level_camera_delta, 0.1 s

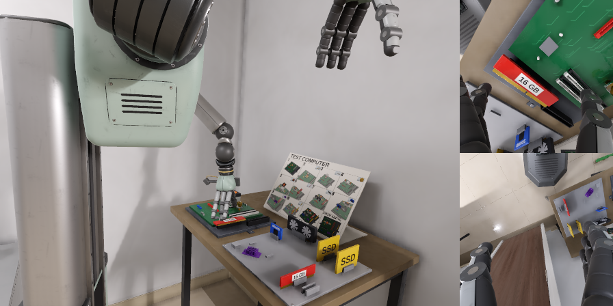R 203 -92 469, 0 100 0, -20 0 98, 126, tips 0 -75 145, 23 74 147, 0 74 147, -23 74 147. L 15 416 1033, 11 99 -3, 34 -1 94, 126, tips 0 76 145, 23 -101 130, 0 -74 147, -23 -102 129. Base. Camera 482, 1 18 98, 100 -5 0

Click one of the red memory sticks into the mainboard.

R499500500 L499500502495513488500t500500500i500499499m500501500r500500500 B500500500
